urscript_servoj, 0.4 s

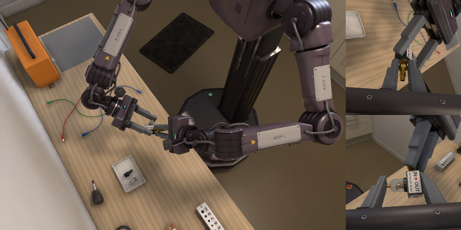R joints 78 -6 -121 30 -22 83 -152, 523 125 174, -56 72 -40, 69 68 25, 54. L joints 20 52 -20 103 -65 2 -89, 513 164 189, 31 -72 -63, -42 -69 59, 14. Torso joints 858. Camera 709 526 1088, -26 -38 -89, -83 56 1
servoj([1.3627, -0.0972, -2.1114, 0.5185, -0.3764, 1.4489, -2.6603]) # right
rq_move(129) # right
servoj([0.3554, 0.9039, -0.3510, 1.7919, -1.1308, 0.0411, -1.5527]) # left
rq_move(221) # left
set_torso([0.858])

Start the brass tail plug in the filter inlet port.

servoj([1.3631, -0.0960, -2.1105, 0.5203, -0.3763, 1.4490, -2.6609]) # right
rq_move(151) # right
servoj([0.3803, 0.9181, -0.3860, 1.8419, -1.1177, -0.0483, -1.6024]) # left
rq_move(255) # left
